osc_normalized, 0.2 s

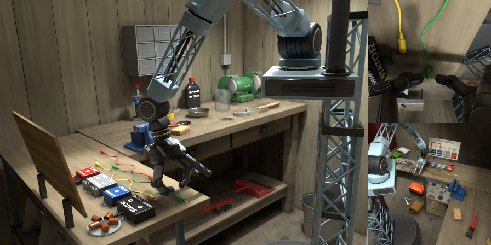R 404 489 31, -27 6 -96, -42 -91 6, 25, tips 0 -25 158, 30 124 158, 0 23 160, -30 124 157. Base. Camera 32 1384 510, 34 -91 -25, -94 -34 -4

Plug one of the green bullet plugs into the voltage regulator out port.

[-0.006, 0.006, -0.031, 0.002, 0.005, -0.014, 0.67, 0.000, 0.000, 0.000, 0.000, 0.000, 0.000, 0.000, 0.000, 0.000, 0.000, 0.000, 0.000, 0.000, 0.000, 0.000]
